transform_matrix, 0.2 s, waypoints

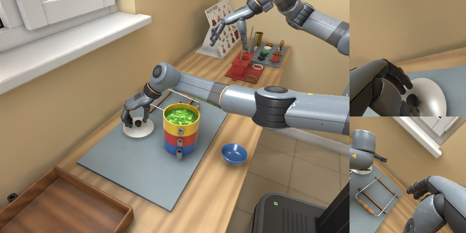R 548 -110 304, 0 0 -100, 100 0 0, 96, tips 17 -13 122, 29 106 124, 6 107 125, -18 107 121. L 808 142 57, -1 0 -100, -88 -47 1, 35, tips 17 -21 124, 26 -73 125, 6 -73 125, -15 -74 121. Camera 451 732 619, 26 -74 -63, -94 -35 3
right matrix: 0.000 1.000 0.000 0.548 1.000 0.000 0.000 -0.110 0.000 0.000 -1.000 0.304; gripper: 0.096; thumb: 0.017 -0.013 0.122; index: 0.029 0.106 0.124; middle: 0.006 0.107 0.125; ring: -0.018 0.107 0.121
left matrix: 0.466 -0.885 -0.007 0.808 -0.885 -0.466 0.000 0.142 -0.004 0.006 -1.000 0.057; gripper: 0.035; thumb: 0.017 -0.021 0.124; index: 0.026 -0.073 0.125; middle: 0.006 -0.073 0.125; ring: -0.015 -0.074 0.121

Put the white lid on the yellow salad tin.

right matrix: -0.007 1.000 -0.001 0.548 1.000 0.007 0.000 -0.110 0.000 -0.001 -1.000 0.305
left matrix: 0.466 -0.885 -0.006 0.808 -0.885 -0.466 0.001 0.142 -0.003 0.005 -1.000 0.045; gripper: 0.025; thumb: 0.017 -0.028 0.124; index: 0.026 -0.069 0.125; middle: 0.006 -0.068 0.125; ring: -0.015 -0.070 0.121
